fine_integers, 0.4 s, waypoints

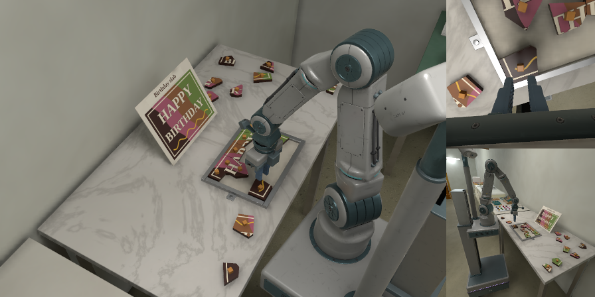R 346 -34 94, 1 0 -100, -10 -100 0, 19. Base. Camera -106 705 1124, 43 -53 -73, -78 -63 0
34563,-3369,9359,31358,-1511,92,1932,0,0,0

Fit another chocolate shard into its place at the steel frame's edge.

34624,-3389,14413,31371,-1509,63,1932,-2,-1,0
